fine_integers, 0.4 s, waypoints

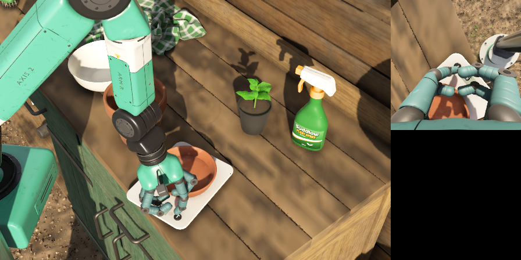R 143 -356 42, -15 -29 -94, -37 90 -22, 0, tips 0 -1 146, 18 11 108, -18 11 109, -18 -11 108. Camera -521 -507 971, 70 11 -71, 14 -99 -2
14316,-35617,4165,5221,-28654,3883,0,24,-59,14631,1842,1093,10804,-1842,1113,10851,-1842,-1057,10795

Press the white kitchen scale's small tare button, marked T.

14313,-35631,2763,5291,-28606,3886,0,42,-98,14612,1842,1076,10787,-1842,1068,10926,-1842,-1069,10788
